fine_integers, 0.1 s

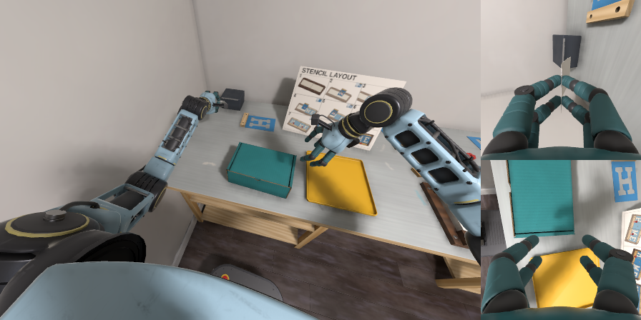R 531 -81 180, 18 37 -91, 98 -5 17, 62, tips 19 -40 131, 19 39 131, -19 39 131, -19 -39 131. L 730 357 163, 90 14 -41, -41 -6 -91, 0, tips 18 7 130, 19 -5 131, -19 -5 131, -19 7 130. Base. Camera 124 23 568, 60 20 -78, 32 -95 0
53058,-8119,17993,-20991,-20610,-5917,6231,1860,-3959,13143,1857,3893,13150,-1857,3895,13092,-1857,-3913,13119,72977,35704,16307,-16017,13766,-8864,0,1842,676,13014,1857,-541,13088,-1857,-541,13076,-1857,686,13039,0,0,0

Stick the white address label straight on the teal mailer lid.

53201,-7938,17936,-20994,-20612,-5906,6259,1860,-3927,13143,1857,3869,13150,-1857,3917,13094,-1857,-3883,13117,73124,35893,16118,-16024,13767,-8865,0,1843,190,12861,1857,413,12667,-1857,346,12660,-1857,12,12739,101,58,-1
